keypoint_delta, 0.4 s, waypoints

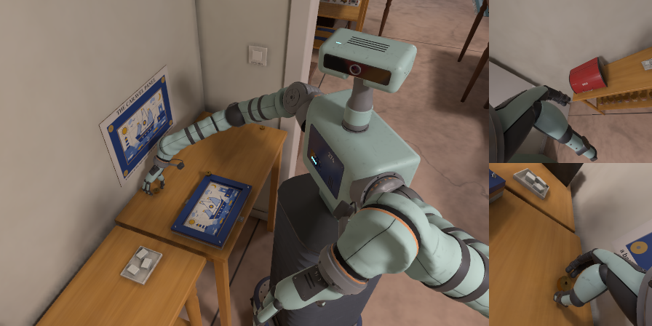R -357 1072 950, 0 100 0, -78 0 -62, 38, tips 13 14 105, 18 65 106, 3 65 106. L 68 517 219, 0 100 0, 95 0 31, 81, tips 13 10 103, 18 -89 104, 3 -90 105. Base. Camera 1092, 0 70 72, 100 0 0

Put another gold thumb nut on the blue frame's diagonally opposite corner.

R500505499497499501504499506t500503500i500497500m501497500 L500500500501500501501500501 B500500500
